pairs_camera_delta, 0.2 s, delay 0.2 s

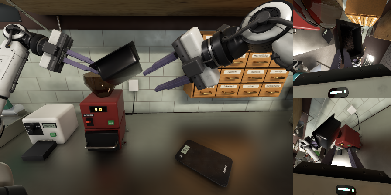R 22 -54 390, -66 22 72, 57 76 30, 52. L -174 -102 448, 92 37 14, 37 -93 0, 12. Camera 506, 0 -92 -38

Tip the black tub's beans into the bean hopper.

R: position x=-1 y=+0 z=+2 rotation rx=-0.1 ry=+0.0 rz=+0.0 | L: position x=-25 y=-30 z=+15 rotation rx=-10.8 ry=+2.1 rz=-11.9 grip=-12
